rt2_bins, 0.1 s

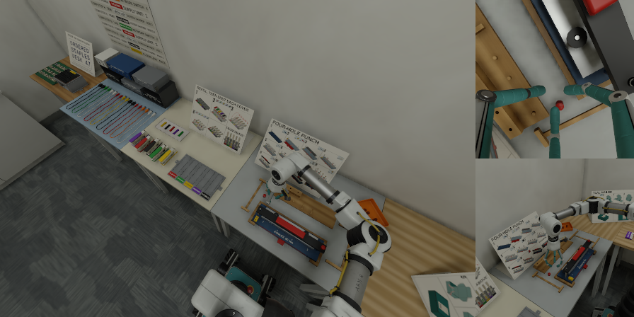R 500 82 70, -1 -1 -100, -49 87 0, 32, tips 0 -23 199, 20 11 199, -19 11 199. Base. Camera 95 33 1041, 45 29 -85, 54 -84 0

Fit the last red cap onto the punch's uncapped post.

0 130 135 122 128 128 128 207 128 128 128 128 128 128 128 128 128 128 128 128
